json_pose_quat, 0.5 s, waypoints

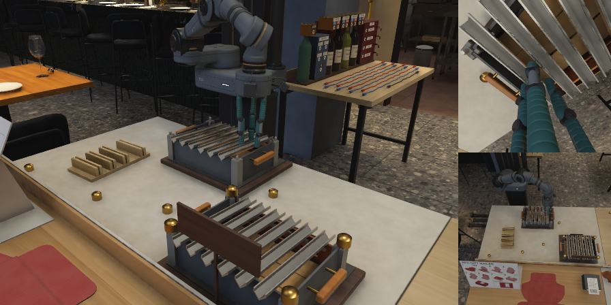R 391 417 111, 6 1 -100, 2 -100 -1, 36. Base. Camera 1200 1071 544, -67 -61 -41, -67 74 0
{"arm": {"position": [0.391, 0.417, 0.111], "rotation": [0.005, -0.999, -0.012, -0.030], "gripper": 0.036}, "base": [0.000, 0.000, 0.000]}

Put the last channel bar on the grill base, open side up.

{"arm": {"position": [0.391, 0.417, 0.109], "rotation": [0.002, -1.000, -0.010, -0.029], "gripper": 0.051}}
